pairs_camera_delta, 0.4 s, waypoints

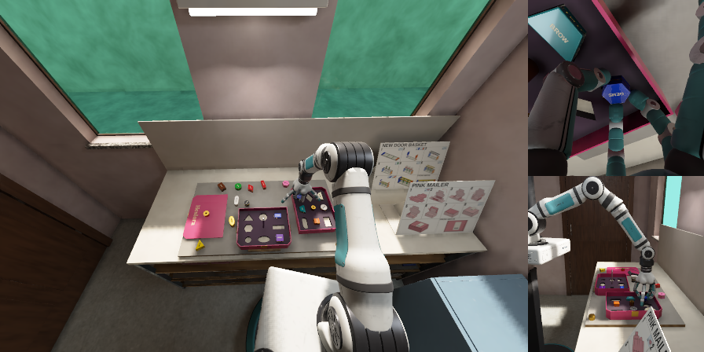R 210 121 1042, 0 65 76, -6 -76 65, 32, tips 0 -24 147, 104 -34 136, 14 19 147, -14 20 147, -106 -35 135. Base. Camera 921, 0 -65 -76

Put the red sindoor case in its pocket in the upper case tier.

position x=-35 y=-38 z=-29 rotation rx=+0.0 ry=+4.5 rz=+5.0 grip=+13 thumb thumb_x=+0 thumb_y=-7 thumb_z=+0 index index_x=+8 index_y=-3 index_z=-6 middle middle_x=+5 middle_y=+6 middle_z=+0 ring ring_x=-3 ring_y=+5 ring_z=+0 little little_x=-5 little_y=-2 little_z=-5 | base forward=+0 left=+0 turn_left=+0.0
